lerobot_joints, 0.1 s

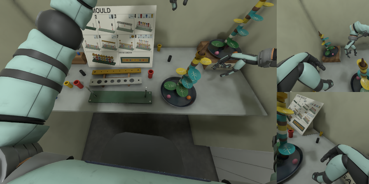R joints 33 54 12 102 120 -110 40, 503 -321 123, -18 38 -91, 90 43 0, 20, tips 12 16 105, 13 62 105, 6 37 62. L joints 103 27 -33 72 116 -107 58, 549 -69 344, -22 -22 -95, -68 73 -1, 18, tips 13 -18 104, 13 -61 105, 5 -37 62. Torso joints 171. Base. Camera 180 7 466, 45 8 -89, 12 -99 -3
{"right_j1.pos": 32.7, "right_j2.pos": 53.7, "right_j3.pos": 12.4, "right_j4.pos": 102.1, "right_j5.pos": 119.8, "right_j6.pos": -109.7, "right_j7.pos": 40.5, "right_grip.pos": 25, "right_thumb_x.pos": 12.2, "right_thumb_y.pos": 16.5, "right_thumb_z.pos": 104.5, "right_index_x.pos": 12.7, "right_index_y.pos": 62.2, "right_index_z.pos": 105.2, "right_middle_x.pos": 5.5, "right_middle_y.pos": 36.6, "right_middle_z.pos": 62.5, "left_j1.pos": 103.4, "left_j2.pos": 26.7, "left_j3.pos": -32.7, "left_j4.pos": 71.7, "left_j5.pos": 115.9, "left_j6.pos": -106.9, "left_j7.pos": 57.9, "left_grip.pos": 22, "left_thumb_x.pos": 12.6, "left_thumb_y.pos": -18.1, "left_thumb_z.pos": 104.4, "left_index_x.pos": 13.3, "left_index_y.pos": -60.8, "left_index_z.pos": 105.3, "left_middle_x.pos": 5.3, "left_middle_y.pos": -36.5, "left_middle_z.pos": 62.4, "t1.pos": 171.4, "forward.pos": 0.0, "left.pos": 0.0, "turn_left.pos": 0.0}

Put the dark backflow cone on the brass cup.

{"done": true}
